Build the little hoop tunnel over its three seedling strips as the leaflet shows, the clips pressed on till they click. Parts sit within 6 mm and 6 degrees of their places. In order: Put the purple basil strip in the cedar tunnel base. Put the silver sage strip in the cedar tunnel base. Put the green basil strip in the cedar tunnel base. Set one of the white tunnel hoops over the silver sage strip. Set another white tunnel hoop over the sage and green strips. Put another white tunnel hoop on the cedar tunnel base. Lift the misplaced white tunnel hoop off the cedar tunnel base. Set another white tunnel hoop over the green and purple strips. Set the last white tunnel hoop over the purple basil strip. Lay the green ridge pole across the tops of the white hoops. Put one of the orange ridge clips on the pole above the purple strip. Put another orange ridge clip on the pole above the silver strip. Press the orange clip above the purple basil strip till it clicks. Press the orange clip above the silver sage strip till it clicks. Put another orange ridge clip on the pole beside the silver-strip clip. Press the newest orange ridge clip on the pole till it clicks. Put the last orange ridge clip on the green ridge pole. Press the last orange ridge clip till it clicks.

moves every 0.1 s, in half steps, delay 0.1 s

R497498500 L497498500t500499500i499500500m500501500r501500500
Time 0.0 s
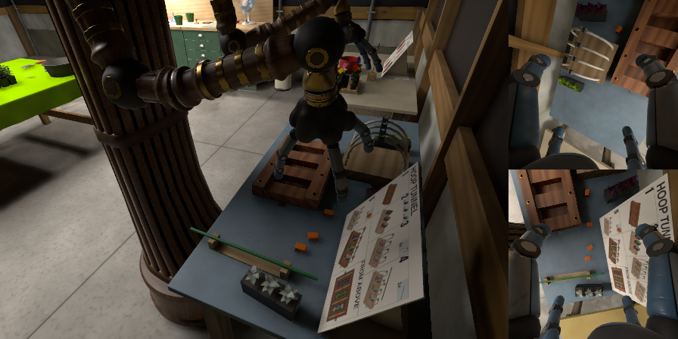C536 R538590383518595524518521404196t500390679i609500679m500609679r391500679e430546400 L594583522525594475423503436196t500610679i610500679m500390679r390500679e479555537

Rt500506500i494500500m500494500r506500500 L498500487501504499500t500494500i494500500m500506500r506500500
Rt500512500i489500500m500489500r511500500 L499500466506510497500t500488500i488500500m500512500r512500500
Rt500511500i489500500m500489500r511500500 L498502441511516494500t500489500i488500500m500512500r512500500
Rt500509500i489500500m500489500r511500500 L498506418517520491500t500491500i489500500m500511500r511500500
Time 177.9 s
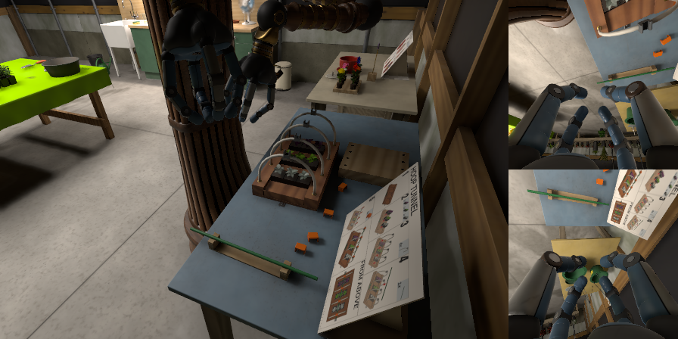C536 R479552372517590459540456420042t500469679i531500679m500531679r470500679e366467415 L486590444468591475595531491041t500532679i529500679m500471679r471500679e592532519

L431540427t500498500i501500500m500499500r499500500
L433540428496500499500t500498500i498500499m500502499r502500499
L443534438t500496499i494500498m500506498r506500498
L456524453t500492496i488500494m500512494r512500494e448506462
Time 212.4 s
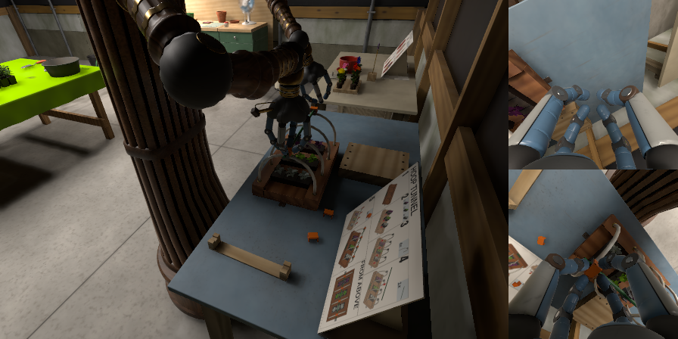C536 R524617445500600500541500591027t500476677i527500678m500522676r474499678e477528355 L575624565541591505502494600026t500523679i523500679m500477679r477500679e514515649

R499482499t500503501i497500501m500500503r503501501
R496482499t500509501i492500501m500493502r509501501
R496486499t500511500i488500500m500490501r511500500
Rt500505500i488500500r512500500e506490500
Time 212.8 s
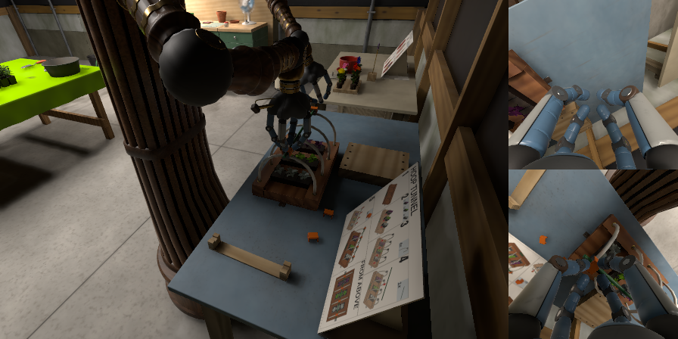C536 R524614445500600500541500591021t500481679i523500680m500521680r478500679e477526354 L575624565541591505502494600026t500523679i523500679m500477679r477500679e514515649

R497496500t500505499i493500499m500493499r506500499
Rt500501500i498500499m500498499r501500499
R496498499t500505498i494500496m500493496r505500496
Rt500501500i498500500m500498500r502500500
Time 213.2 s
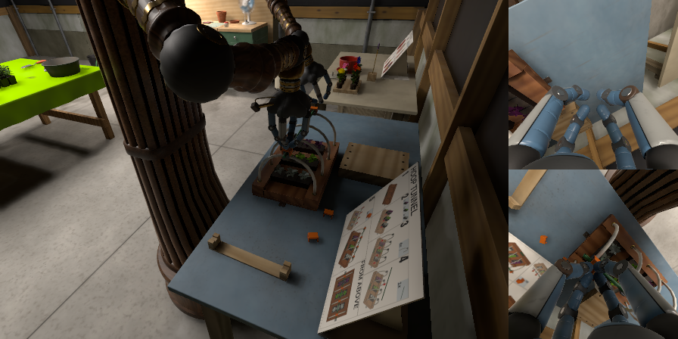C536 R524613445500600500541500591008t500486679i514500679m500514678r486500678e478525354 L575624565541591505502494600026t500523679i523500679m500477679r477500679e514514649

R496500499t500503498i495500498m500496498r504500498
Rm500496498r504500498
R499502499t500507496i489500494m500489494r510500494
R499502499t500502500i497500499m500497499r502500500
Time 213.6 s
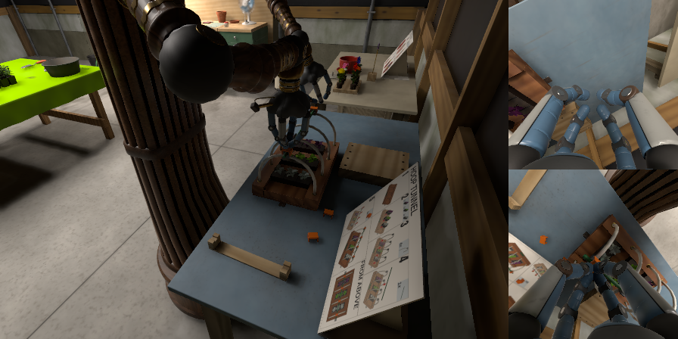C536 R524613445500600500541500591004t500488677i512500678m500511678r488500677e478525354 L575624565541591505502494600026t500523679i523500679m500477679r477500679e514514649

R496504499t500501500r502500500
R496506499i498500499
R497506500t500499500i499500500m501500500r499500500
R497506500t500502499i496500498m500497498r503500498
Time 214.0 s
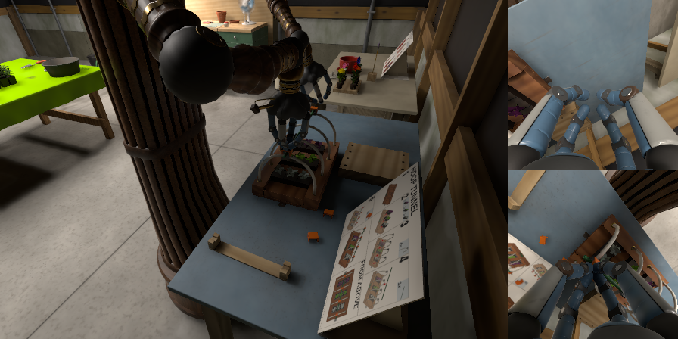C536 R524615445500600500541500591005t500487678i512500678m500512678r488500678e478525354 L575624565541591505502494600026t500523679i523500679m500477679r477500679e514514649

R497506497
R497510497t500503499
R499512499
R500516497
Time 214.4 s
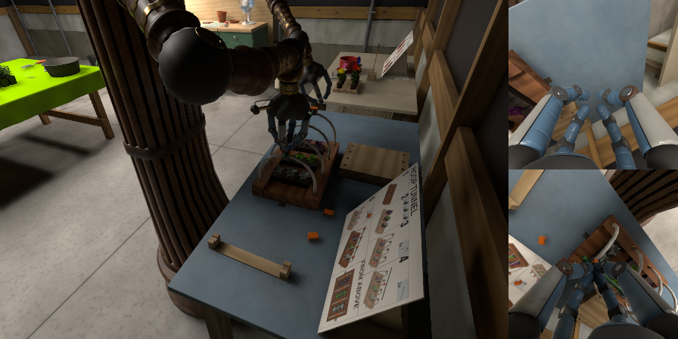C536 R524615446500600500541500591004t500488678i511500678m499511678r488499677e478526354 L575624565541591505502494600026t500523679i523500679m500477679r477500679e514514649

R498516496
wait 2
R497506497t500501499i498501499m501498499r502501499
R496494499t500499499i501501500m501501500r500501500
R497482500t500492500i509500501m501509501r492500501
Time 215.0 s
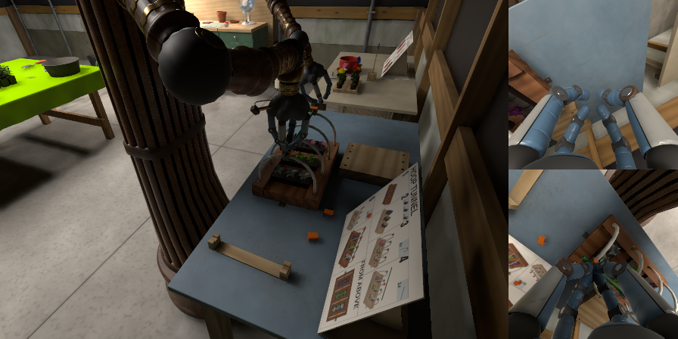C536 R524615446500600500541500591004t500488678i511500678m499511677r488500677e478526354 L575624565541591505502494600026t500523679i523500679m500477679r477500679e514515649

R498472496t500486501i516500501m500516501r485500501
R503468473498496496500t500484501i517500501m500517501r483500501
R511474447498490490500
R520496426498488479500
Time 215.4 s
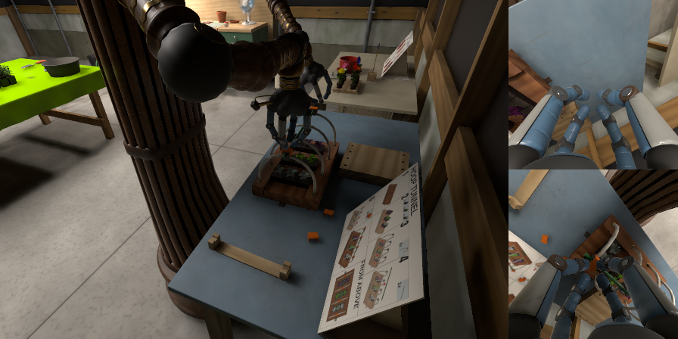C536 R525611443501600500540500592030t500475679i524500678m500524678r476500678e477523352 L575624565541591505502494600026t500523679i523500679m500477679r477500679e514514649

R523522414495488470500
R521534413492486468500
R520538420488486469500e443490471
R522542422485486472500e454492479
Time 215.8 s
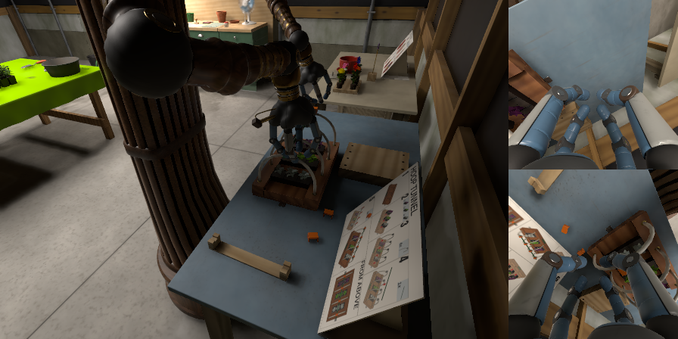C536 R531614426519598497530497595042t500469679i530500679m500530679r469500679e463518343 L575624564541591505502494600026t500523679i523500679m500477679r477500679e514514649

R526548417485486481500e466490484
R526556417490486499500e497478492
R525564424495486517500
R522568436501486528500
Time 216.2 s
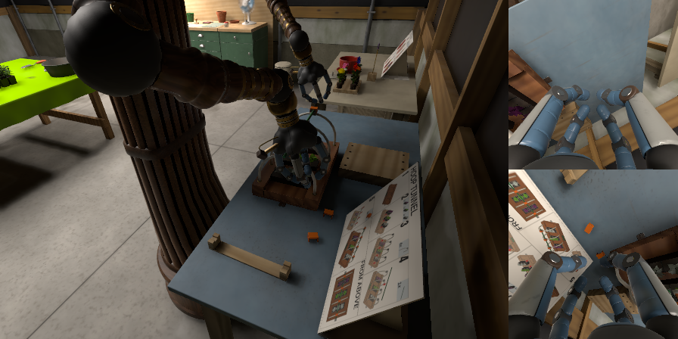C536 R536624409531595491519503598042t500469679i530500679m500530679r469500679e457515340 L575624565541591505502494600026t500523679i523500679m500477679r477500679e514514649

R518572449505486532500
R516580460508486532500
R512588470509488528500
R505580483506490520500
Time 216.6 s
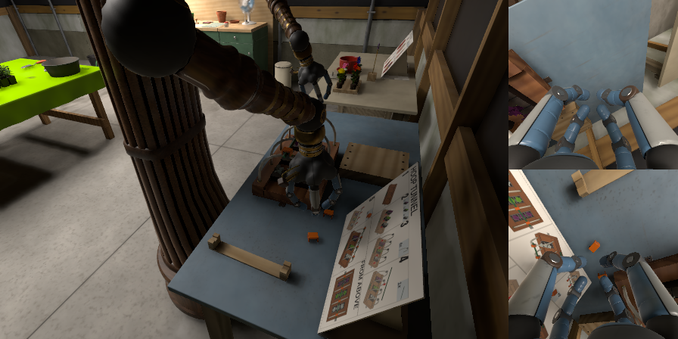C536 R540641397510599496508503600042t500469679i530500679m500530679r469500679e469511343 L575624564541591505502494600026t500523679i523500679m500477679r477500679e514514649

R500564492502492510500
R497536497500494503500
hold
hold
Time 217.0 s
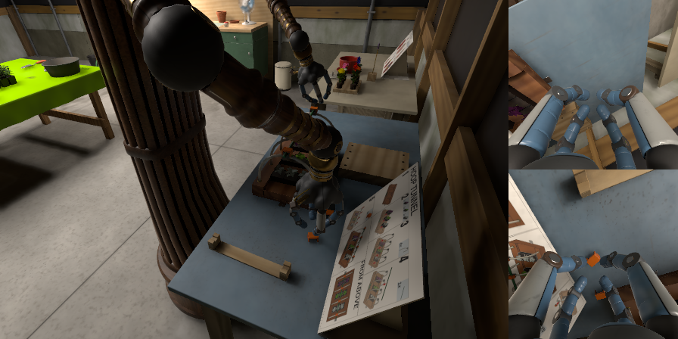C536 R541655395499600500501500600042t500469679i530500679m500530679r469500679e475518349 L575624564541591505502494600026t500523679i523500679m500477679r477500679e514514649

hold
R499518499501502499500
R499536499e490540513
R499544499500502500500e482554516
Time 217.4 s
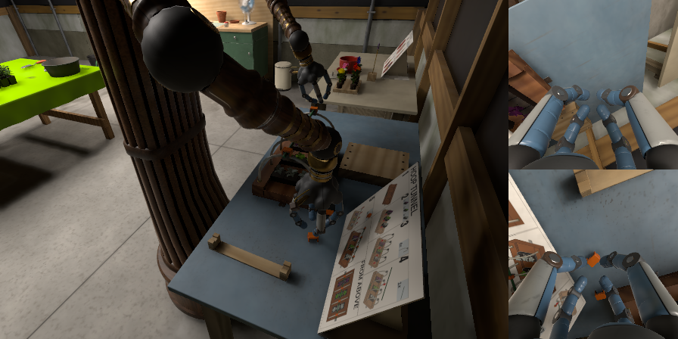C536 R541657395500600500501500600042t500469679i530500679m500530679r469500679e475520349 L575624565541591505502494600026t500523679i523500679m500477679r477500679e514514649

R499542499500502500500t500503500i497500500m500497500r502500500e488548519
R497534500t500508500i491500500m500492500r508500500
R497522500t500512500i488500500m500488500r511500500
R497510500t500505500i495500500m500495500r506500500
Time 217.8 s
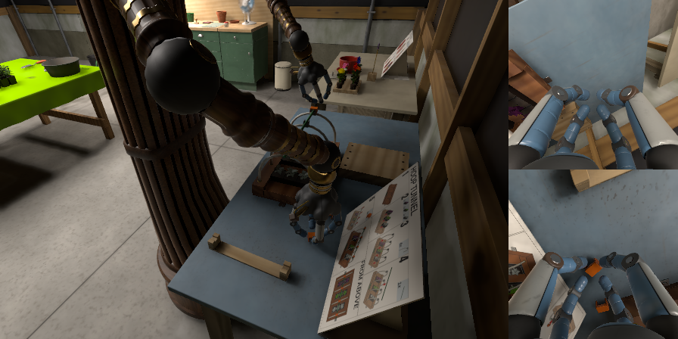C536 R541666394499600500502500600036t500473679i528500679m500528679r471500679e472529353 L575624564541591505502494600026t500523679i523500679m500477679r477500679e514514649

Rt500504498i493500497m500494497r506500497
Rt500506495i487500492m500489493r512500492
Rt500511493i480500488m500483490r519500489
Ri480500488r519500489
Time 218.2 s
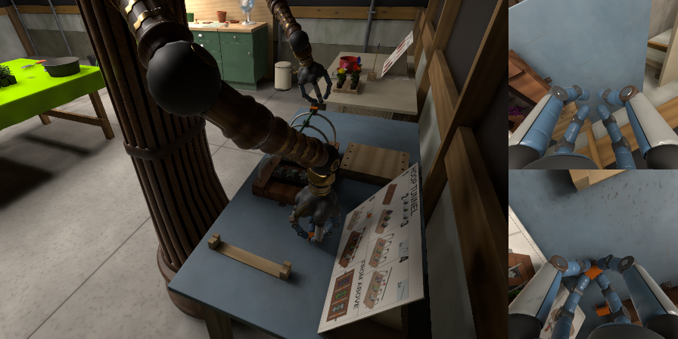C536 R541667395500600500502500600018t500481677i522500679m500519677r477499678e472530353 L575624565541591505502494600026t500523679i523500679m500477679r477500679e514514649

Rr519501490
hold
hold
R497482500
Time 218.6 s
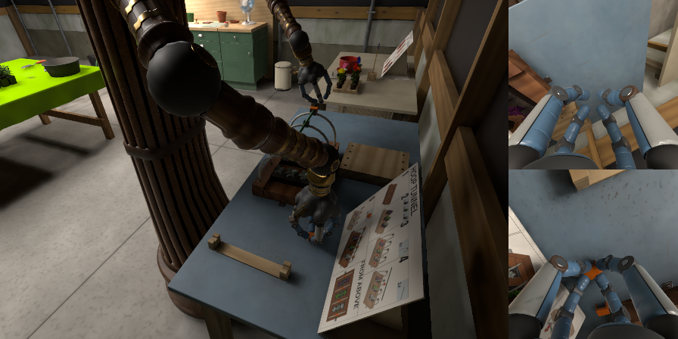C536 R541667395500600500502500600017t500482676i521500678m500518676r477499678e472530353 L575624565541591505502494600026t500523679i523500679m500477679r477500679e514514649

R497462500500502497500
R496436502497504492500
R496416504495508485500
R493406510492508476500 L496498499
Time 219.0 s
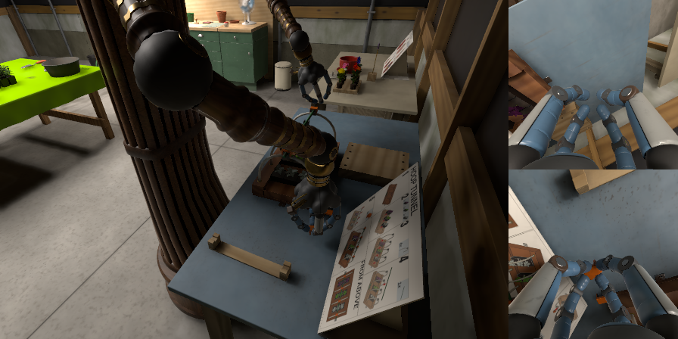C536 R541654395506600498506502600017t500482676i521500678m500518676r477499678e468523347 L575624564541591505502494600026t500523679i523500679m500477679r477500679e514514649

R492404514491508472500e452466463
R492404523492510468500e448480470
R492406531493510469500
R493410543498510473500
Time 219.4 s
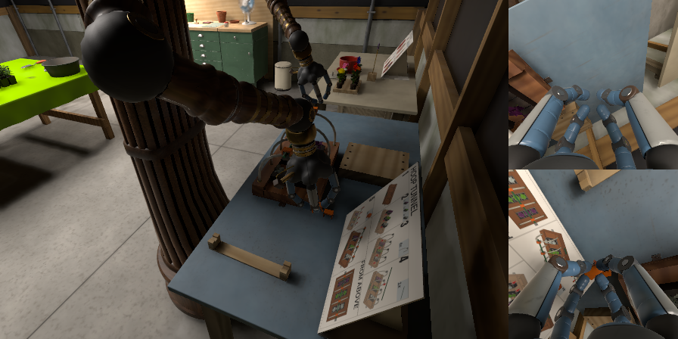C536 R541636399525596491513506599017t500482676i521500678m500518676r477499678e459519342 L575624564541591505502494600026t500523679i523500679m500477679r477500679e514515649

R493414554501510479500
R492426570507510487500
R493438581510510495500
R493454592511510497500
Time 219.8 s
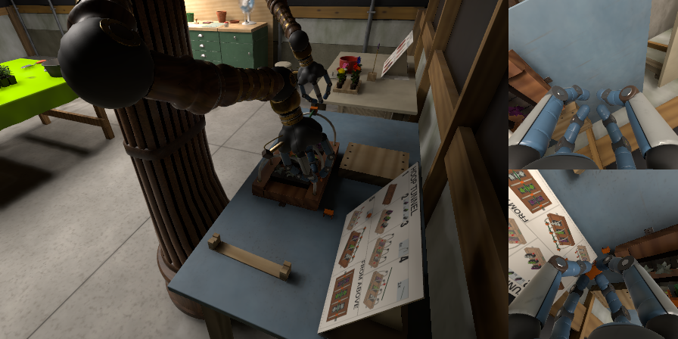C536 R540618412537592491520501598017t500482676i521500678m500518676r477499678e452520340 L575624564541591505502494600026t500523679i523500679m500477679r477500679e514515649

R492468599513508498500
R492476602513508504500
R493478601513508510500
R493478601512510519500e575530551
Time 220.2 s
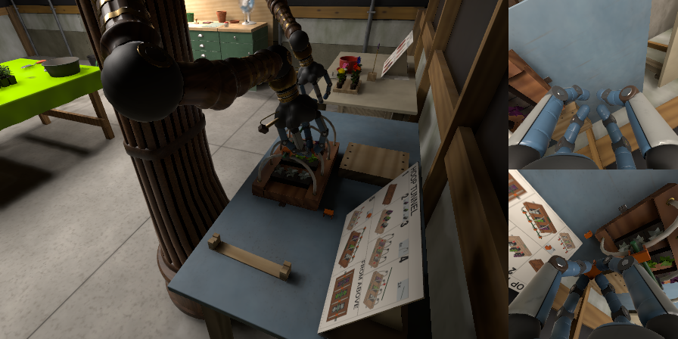C536 R539611433535594497527493596017t500482676i521500678m500518676r477499678e460528346 L575624564541591505502494600026t500523679i523500679m500477679r477500679e514515649

R493478601509510528500e591524561
R495482599507508531500e597522572
R496486598504508534500e596522582
R494496596499508530500e589524589
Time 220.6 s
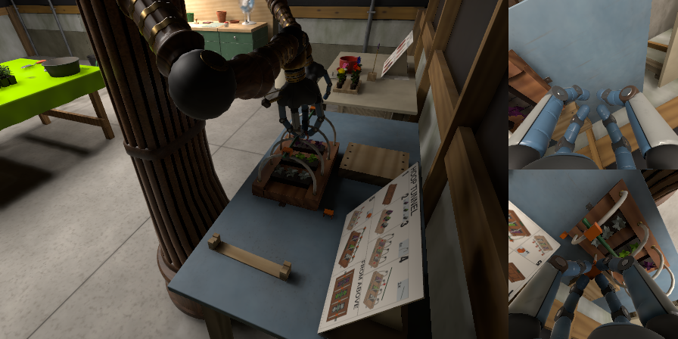C536 R538607455516599501535493593017t500482676i521500678m500518676r477499678e478534359 L575624564541591505502494600026t500523679i523500679m500477679r477500679e514515649

R493508592498508523500e575524587
R492524564499506513500
R495532531500504506500
R495524509
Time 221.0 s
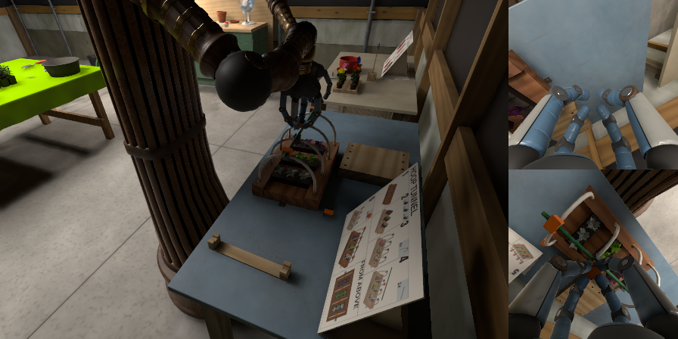C536 R537611472500600499541500591017t500482676i521500678m500518676r477499678e493539376 L575624565541591505502494600026t500523679i523500679m500477679r477500679e514515649

hold
hold
hold
R500506500500498500500
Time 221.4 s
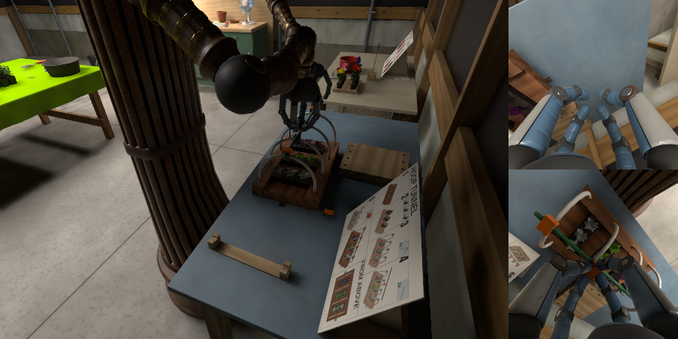C536 R537613473500600500541500591017t500482676i521500678m500518676r477499678e493541378 L575624564541591505502494600026t500523679i523500679m500477679r477500679e514515649

R500512500
R497512500t500508496i481501490r520501489
R496512499500500500500
R497512497
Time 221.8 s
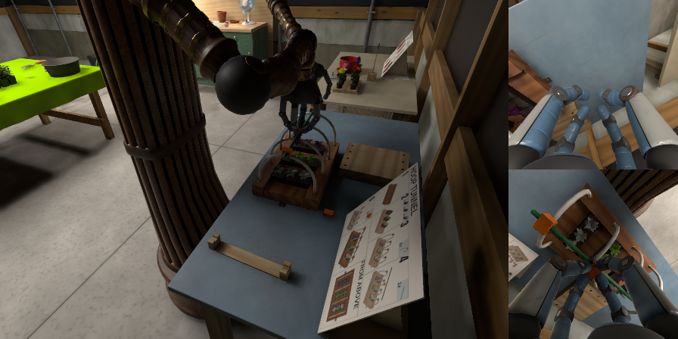C536 R537615473500600500541500591017t500482676i522500678m500518676r477499678e493542378 L575624565541591505502494600026t500523679i523500679m500477679r477500679e514515649

R497512497
hold
hold
hold
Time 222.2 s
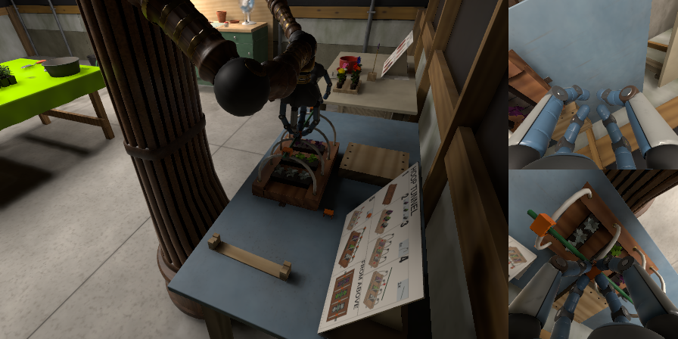C536 R537617473499600500541500591017t500482676i522500678m500518676r477499678e493543379 L575624564541591505502494600026t500523679i523500679m500477679r477500679e514515649

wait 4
R496498499t500504498i490500495m500493496r510501495
Rt500501500i499500500m500499500r501500500
Rt500499500i501500500m500501500r499500500
Rt500498500i501500500m500502500r499500500
Rt500498499i502500499m500502499r498500499
Rt500497499i502500499m500502499r498500499
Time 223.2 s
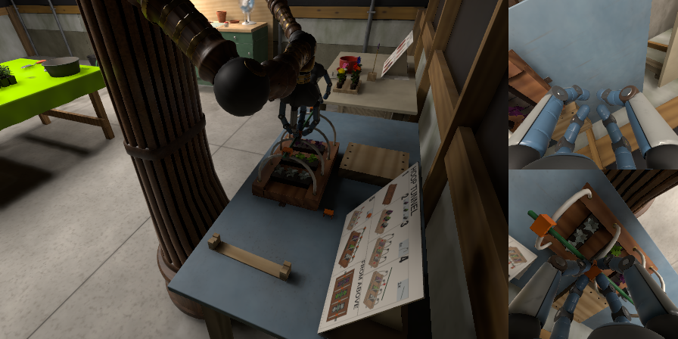C536 R537617473500600500541500591021t500480677i524500679m500520677r475499678e493543379 L575624564541591505502494600026t500523679i523500679m500477679r477500679e514515649

Rt500498500i503500500m500502500r497500500
Rt500497501m500503501r498500500
R499496499t500497502m500503502r500500501
R497488497t500497502m500504502
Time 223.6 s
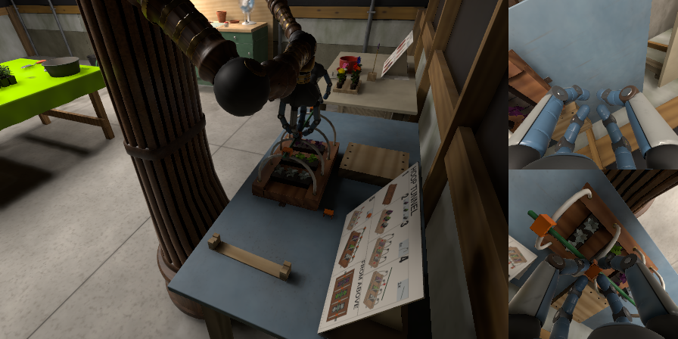C536 R537617473499600500541500591027t500477677i526500679m500523677r472499678e493543379 L575624564541591505502494600026t500523679i523500679m500477679r477500679e514515649

R496482499t500502502i495500501m500498502r503501501
R497482500t500509501i489500500m500492501r509501500
R497488500t500512500i488500500m500489500r512501500
R497492500t500506500i493500499m500494500r512500500
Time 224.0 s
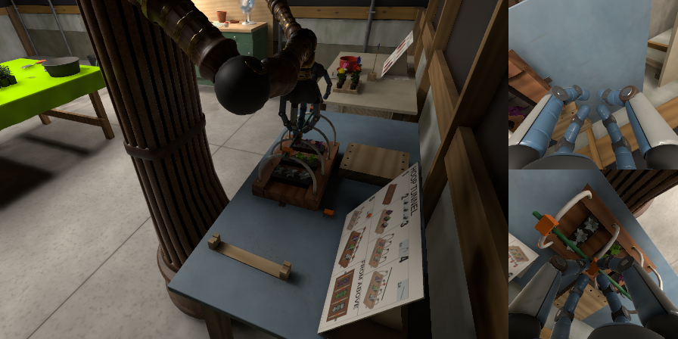C536 R537614473500600500541500591021t500481679i521500680m500521679r477500679e493542378 L575624564541591505502494600026t500523679i523500679m500477679r477500679e514515649

Rt500505500i494500500m500494500r506500500
R497496497t500501499i498500499m500499499r501500499
Rt500505497i493500496m500493496r505500496
R496498499t500501500i498500500m500498500r503500500
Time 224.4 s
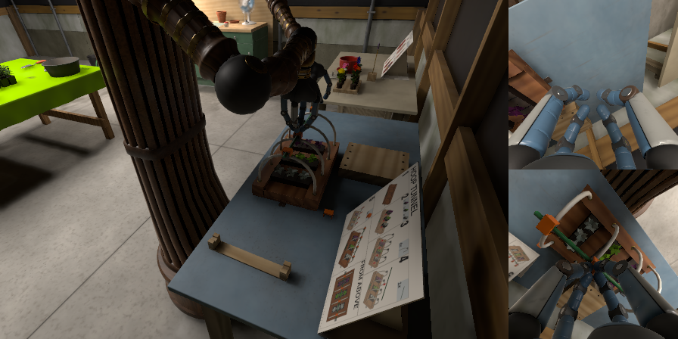C536 R537613472500600500541500591008t500487679i514500679m500514679r485500679e493541378 L575624564541591505502494600026t500523679i523500679m500477679r477500679e514515649

Rt500503499i495500498m500496498r505500498
R497500500i496500499m500497499r503500499
R497502500m500496498r503500498
Ri496500498
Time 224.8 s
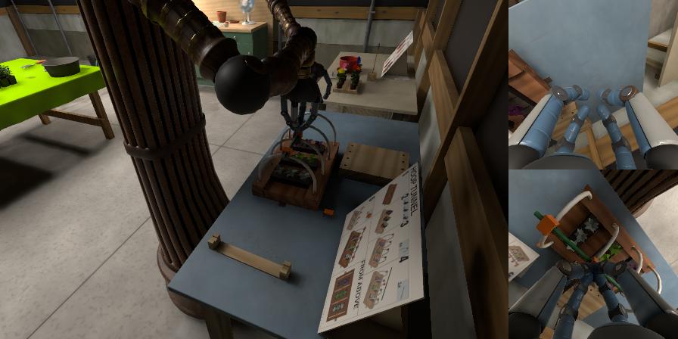C536 R537613473500600500541500591005t500488678i512500678m500512678r488500678e493541378 L575624564541591505502494600026t500523679i523500679m500477679r477500679e514515649

R497502497
R497506497
R497508500
R497506500
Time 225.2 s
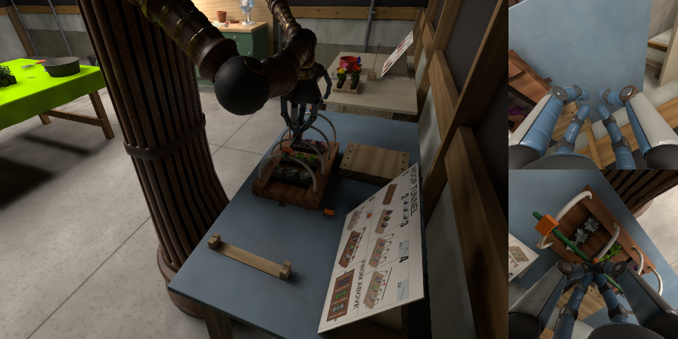C536 R536615473499600500541500591004t500488678i512500678m500512678r487500678e493542378 L575624564541591505502494600026t500523679i523500679m500477679r477500679e514515649

R497506500
R497508497
R497512497
R497516497
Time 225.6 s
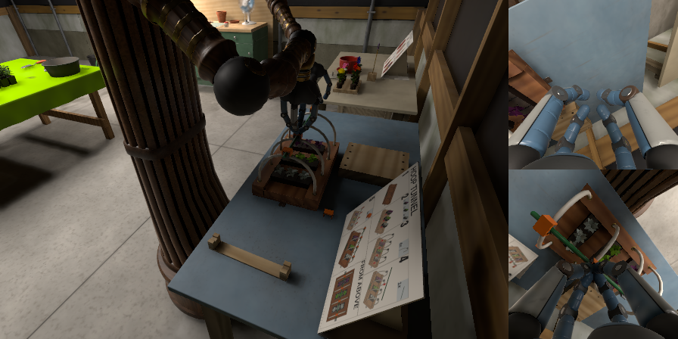C536 R536615473500600500541500591004t500488678i512500678m500512678r487500678e493542378 L575624565541591505502494600026t500523679i523500679m500477679r477500679e514515649

Rr503500499
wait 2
R497504497t500501499i498500499m500499499r502500499
R496494499t500499500i501500500m500501500r499500500
R496482499t500492501i508500501m500508501r492500501e508488497
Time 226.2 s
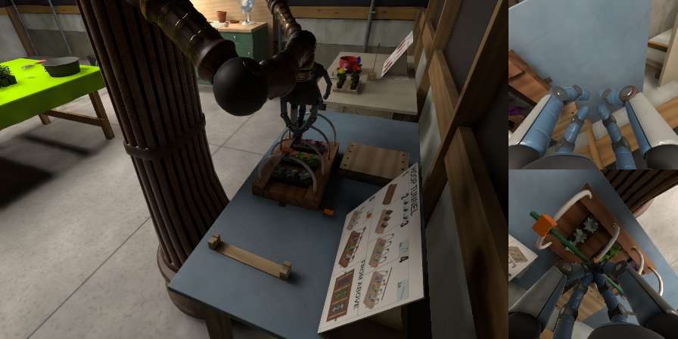C536 R536615473500600500541500591004t500488678i512500678m500512678r488500678e492543378 L575624564541591505502494600026t500523679i523500679m500477679r477500679e514515649

R497472494t500485501i515500501m500515501r485500501
R505462477501498496500t500483501i517500501m500517501r484500501
R514460456501498490500
R523476431502496480500t500495500
